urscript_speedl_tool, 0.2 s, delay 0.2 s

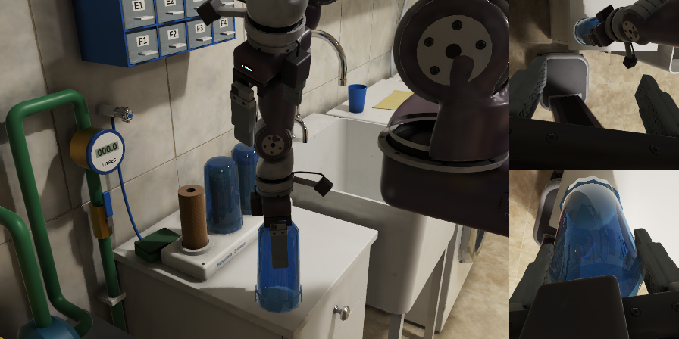R 33 525 790, 5 100 0, -1 0 100, 82. L 15 212 645, -4 90 43, 65 -30 70, 94. Camera 655, -1 42 91, 100 3 0

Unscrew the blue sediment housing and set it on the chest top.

speedl(in_tool([-0.004, -0.004, 0.002, 0.00, 0.00, 0.00]), a=5) # right
rq_move(55) # right
speedl(in_tool([-0.004, 0.000, -0.003, 0.00, 0.00, 0.00]), a=5) # left
rq_move(0) # left
